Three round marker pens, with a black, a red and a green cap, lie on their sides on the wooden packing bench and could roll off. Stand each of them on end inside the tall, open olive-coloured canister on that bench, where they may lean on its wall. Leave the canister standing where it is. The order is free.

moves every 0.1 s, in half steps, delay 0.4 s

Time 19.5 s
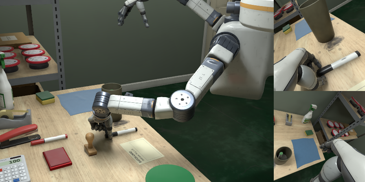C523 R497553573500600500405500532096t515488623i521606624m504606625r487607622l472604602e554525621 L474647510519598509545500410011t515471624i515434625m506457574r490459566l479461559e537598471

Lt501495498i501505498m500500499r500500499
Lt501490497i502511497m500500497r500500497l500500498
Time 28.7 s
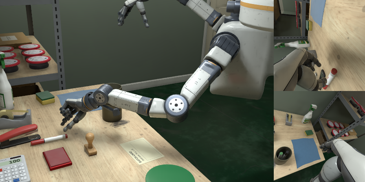C523 R497553573500600500405500532096t515488623i521606624m504606625r487607622l472604602e554525621 L434640508437572470543500410020t515477624i515429625m507456574r490459566l478461560e536607482

Lt500497500i500505500
L500502502t500497500i500505500
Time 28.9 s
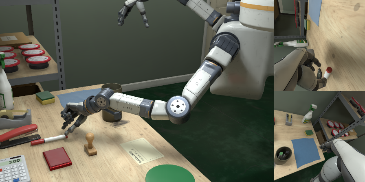C523 R497553573500600500405500532096t515488623i521606624m504606625r487607622l472604602e554525621 L434644507437572470544500410020t515477624i515429625m507456574r490459566l478461560e537608482

Li500505500
Lt500497500i501505500
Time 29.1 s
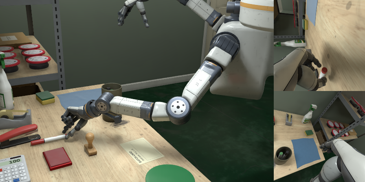C523 R497553573500600500405500532096t515488623i521606624m504606625r487607622l472604602e554525621 L434647507437572470544500410014t515473624i515433625m507456574r490459566l478461560e537608482

Lt500497500i501505500
Lt500497500i501505500
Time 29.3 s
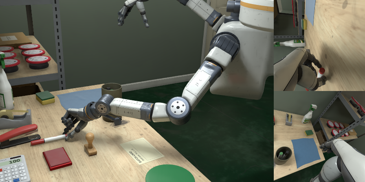C523 R497553573500600500405500532096t515488623i521606624m504606625r487607622l472604602e554525621 L434648507437572470544500410011t515472624i515435625m507456574r490459566l478461560e537608483

Lt500499500i500503499
Lt500493498i501508497m500500498r500500499l501499498
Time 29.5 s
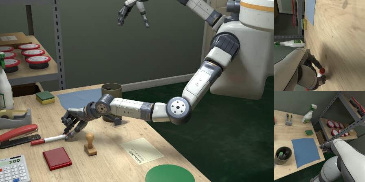C523 R497553573500600500405500532096t515488623i521606624m504606625r487607622l472604602e554525621 L434648507437572470544500410008t515470624i515438625m507456574r490459566l478461560e537608483

L500496500t501487496i502513495m500500497r500500497
L500478500500498498500t502480493i503518493m500500497l501500497
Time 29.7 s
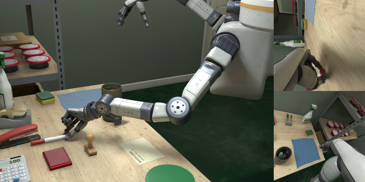C523 R497553573500600500405500532096t515488623i521606624m504606625r487607622l472604602e554525621 L434648507437572470544500410007t515469624i516440626m507456574r490459566l478461560e537608483

L500454500502498496500t502480492i503518492m500500497r500500497l501500497
L500432500511494489500t502482494i503517493m500500497r500500497
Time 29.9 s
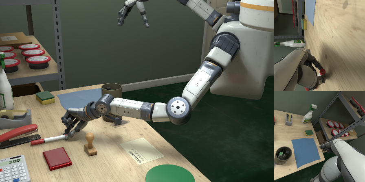C523 R497553573500600500405500532096t515488623i521606624m504606625r487607622l472604602e554525621 L434648507437572470544500410006t515470625i516441626m507456574r490459566l478461560e537608483

L502418502521490480500t501489497i502511496m500500497r500500497l501500498
L503414506523488477500t500491498i501508498m500500497r500500497l500500498
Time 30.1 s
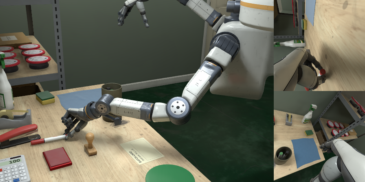C523 R497553573500600500405500532096t515488623i521606624m504606625r487607622l472604602e554525621 L434647507438572469544500410005t515469624i516442625m507456572r490459564l479461558e537608482

L507416507523486475500m500500497l500500498
L509416511525486475500m500500497r500500497l500500498
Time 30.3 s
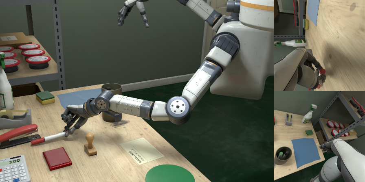C523 R497553573500600500405500532096t515488623i521606624m504606625r487607622l472604602e554525621 L434641508440574470545501411004t516468624i516442625m507456571r490459562l479461556e535606481

L510420515525488477500i502509497m500500497l500499498
L514420516523488475500
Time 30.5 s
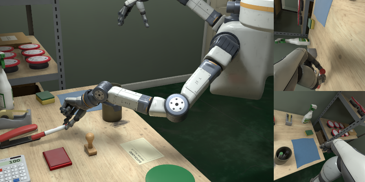C523 R497553573500600500405500532096t515488623i521606624m504606625r487607622l472604602e554525621 L435632508447581475549505413005t516468624i516442625m507456569r490459561l480461555e532602481

L518422518523486475500m500500497r499499498l500499499
L519424525523486475500
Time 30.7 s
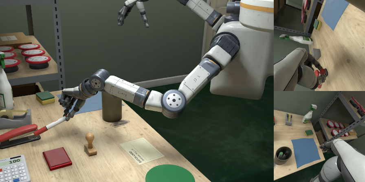C523 R497553573500600500405500532096t515488623i521606624m504606625r487607622l472604602e554525621 L436623509456588480554508416005t515468624i516441626m507456567r490460559l479461554e529598481

L523428527523488477500
L527430530523488477500t501491497m500499499r500498499l500499499
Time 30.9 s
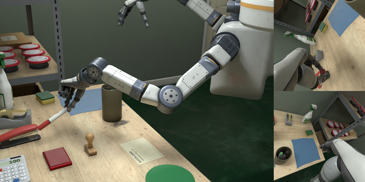C523 R497553573500600500405500532096t515488623i521606624m504606625r487607622l472604602e554525621 L438614512465593487559511420005t515468624i516441626m507456565r491460558l479460552e525595483

L528434532523488477500
L532438536525486475500
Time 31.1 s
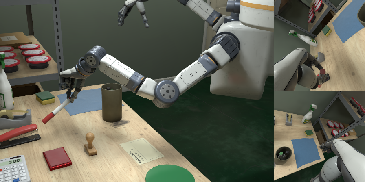C523 R497553573500600500405500532096t515488623i521606624m504606625r487607622l472604602e554525621 L441606514475597494564512424005t515468624i517442625m507456564r490459557l479460552e522591484

L535446541525486475500
L541448543525488475500
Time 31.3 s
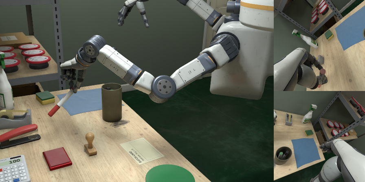C523 R497553573500600500405500532096t515488623i521606624m504606625r487607622l472604602e554525621 L444598518483599502568513428005t515468624i517442625m507456563r490459557l479459552e520588486

L543456546523488477500
L546462550523486475500
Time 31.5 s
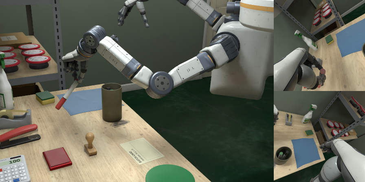C523 R497553573500600500405500532096t515488623i521606624m504606625r487607622l472604602e554525621 L447591521492599510573513433005t515468624i517442625m507455562r490457556l478459551e518585488

L548470552525486475500
L548478552525488475500t502490497i501510496
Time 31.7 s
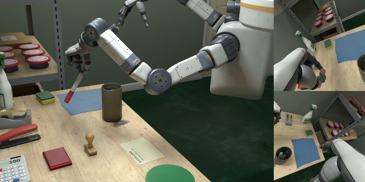C523 R497553573500600500405500532096t515488623i521606624m504606625r487607622l472604602e554525621 L452585527500598520578512438005t515468624i517442625m507455562r490457556l478458551e517584489

L550486553525488475500i501509497e506518501
L552494555525488475500t501491498e510526497
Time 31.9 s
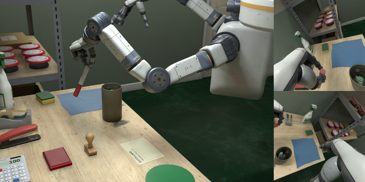C523 R497553573500600500405500532096t515488623i521606624m504606625r487607622l472604602e554525621 L457580532508595529581511443005t515468624i517442625m507455562r490457556l478458551e516584491

L552502555523488477500t501489497
L544506548521490480500t500491497
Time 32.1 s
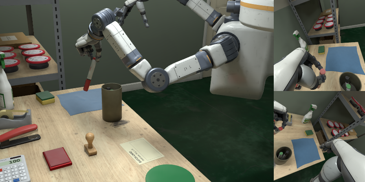C523 R497553573500600500405500532096t515488623i521606624m504606625r487607622l472604602e554525621 L462577538515591538585508448005t515468624i517442625m507455562r490457556l478458551e517586493

L534506536516492484500
L518504518509496489500t500491498
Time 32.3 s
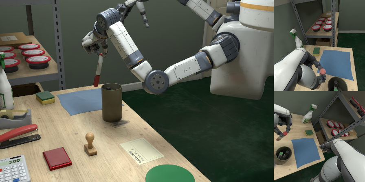C523 R497553573501600500405500532096t515488623i521606624m504606625r487607622l472604602e554526621 L468576545521585548588505453005t516468624i516442625m507455562r490457556l478458551e518589493

L505502505t501491498
hold
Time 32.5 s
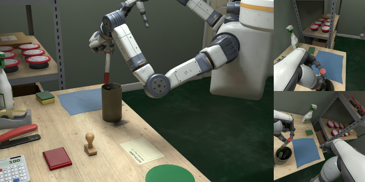C523 R497553573500600500405500532096t515488623i521606624m504606625r487607622l472604602e555526621 L474576551525579555590501457005t516468624i516441625m507455562r490457556l478458551e519593494

hold
L498518498500500498500
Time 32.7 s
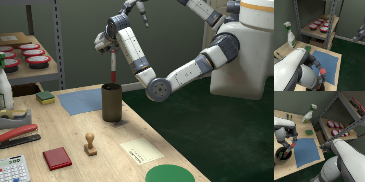C523 R497553573500600500405500532096t515488623i521606624m504606625r487607622l472604602e555526621 L477576555528575560591499459005t516468624i516441625m507455562r490457556l478458551e520595495

L499536496
L499552496500500498500
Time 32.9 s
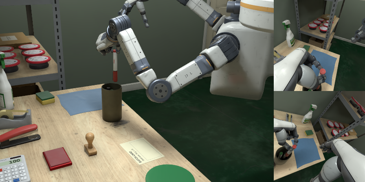C523 R497553573500600500405500532096t515488623i521606624m504606625r487607622l472604602e555526621 L477577555529574561591498459005t516468624i516441625m507455562r490457556l478458551e520595495

L500566496
L500576498
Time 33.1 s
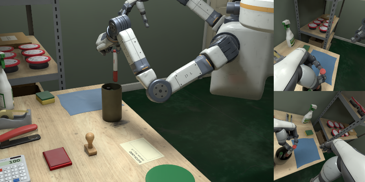C523 R497553573500600500405500532096t515488623i521606624m504606625r487607622l472604602e555526621 L477577555529574561591498459005t516468624i516441625m507455562r490457556l478458551e521596495

L500584498
L500586498
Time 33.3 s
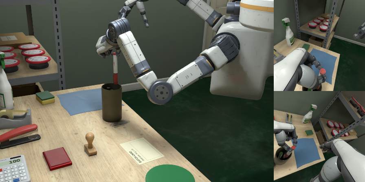C523 R497553573500600500405500532096t515488623i521606624m504606625r487607622l472604602e555526621 L477582554529574561591497459005t516468624i516441625m507455562r490457556l478458551e523600494

L502582498t501490497i501510497
L502560498
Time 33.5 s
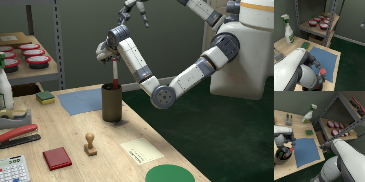C523 R497553573500600500405500532096t515488623i521606624m504606625r487607622l472604602e555526621 L477589554530574561591497459005t516468624i516441625m507455562r490457556l478458551e527604492

L500540500i501509497
L500518500t501491498
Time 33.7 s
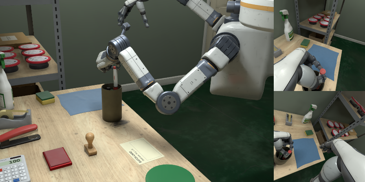C523 R497553573500600500405500532096t515488623i521606624m504606625r487607622l472604602e555526621 L477599554530574561591497459005t516468624i516441625m507455562r490457556l478458551e532609491

hold
L500500500
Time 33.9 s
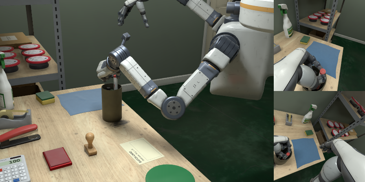C523 R497553573500600500405500532096t515488623i521606624m504606625r487607622l472604602e555526621 L478607554530574561591497459005t516468624i516442625m507455562r490457556l478458551e535612491

hold
Lt500493498i501506498
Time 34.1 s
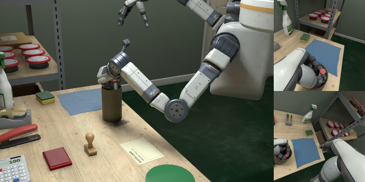C523 R497553573500600500405500532096t515488623i521606624m504606625r487607622l472604602e554526621 L477611554530574561591497459005t516468624i516441625m507455562r490457556l478458551e536613491

Lt500498499i500502499
Lt500501500i500499500
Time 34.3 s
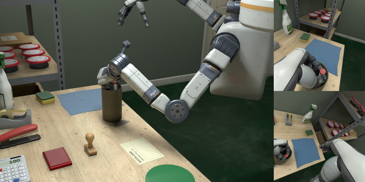C523 R497553573500600500405500532096t515488623i521606624m504606625r487607622l472604602e555526621 L478611554530574561591497459005t516468624i516442625m507455562r490457556l478458551e536613491

Lt500503500i500497500
Lt500504500i499496500
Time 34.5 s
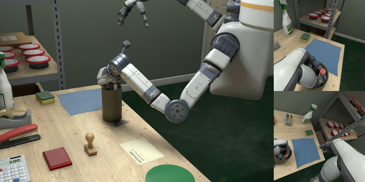C523 R497553573500600500405500532096t515488623i521606624m504606625r487607622l472604602e555526621 L477611554530574561591497459006t516469624i516441625m507455562r490457556l478458551e536613491

hold
Lt500501500i500496500m500500502r500501502l500501502
Lm500501507r500502506l501502505
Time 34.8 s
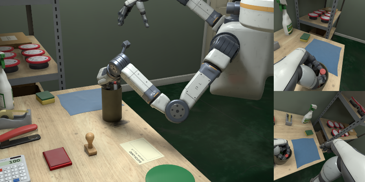C523 R497553573500600500405500532096t515488623i521606624m504606625r487607622l472604602e555526621 L477611554530574561591497459008t516470624i516440625m507455562r490457556l478458551e536613491

L500496500i500498500m500501505r500501505l500501504
L500474496t499499500m499501507r500501503
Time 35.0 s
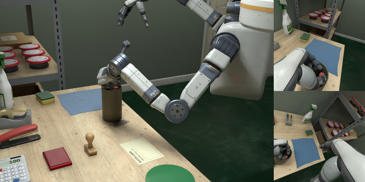C523 R497553573500600500405500532096t515488623i521606624m504606625r487607622l472604602e555526621 L477611554530574561591497459012t516473624i515437625m507455562r490457556l478458551e536613491

L501448490t499506500i499494500m499499504r500500502l500500502
L501426476t500509500i500490500r500500502
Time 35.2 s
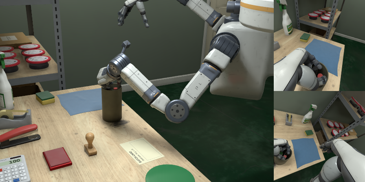C523 R497553573500600500405500532096t515488623i521606624m504606625r487607622l472604602e555526621 L477611554530574561591497459013t516473624i515435625m507455564r490458558l478460553e536613491

L503416460t500509500m500500502r500500502
L503420442i500495500m500500502r500500502l500500502
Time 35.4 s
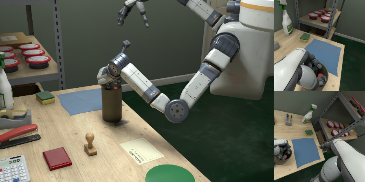C523 R497553573500600500405500532096t515488623i521606624m504606625r487607622l472604602e555526621 L478609553530574561591497459012t516472624i515434625m507456568r490459561l478460555e535612491

L504434432r500500502
L504450434m500501502r500500502
